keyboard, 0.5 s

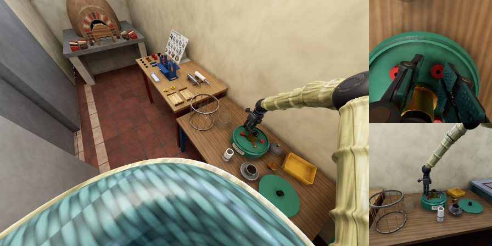R 496 778 558, 0 100 1, 96 0 28, 34. Base. Camera 1621, 0 79 61, 100 0 0

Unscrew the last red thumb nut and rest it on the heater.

> a38 r10 s34 e51
